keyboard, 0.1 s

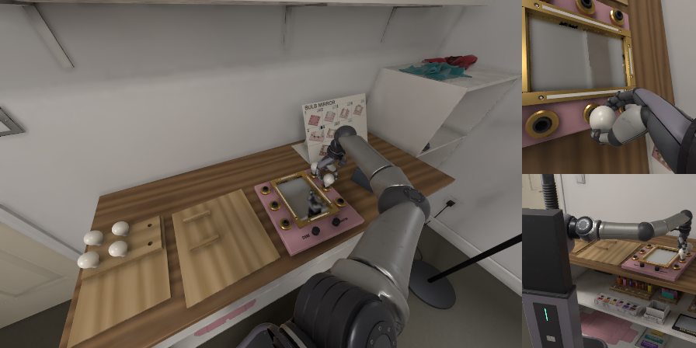R 284 512 523, 44 88 -19, -75 47 46, 39, tips 13 13 104, 21 65 105, 5 65 105, -9 34 49. Base. Head -40 43. Camera 600, 0 68 73, 100 0 0

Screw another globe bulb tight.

> d1 w1 e12 x15
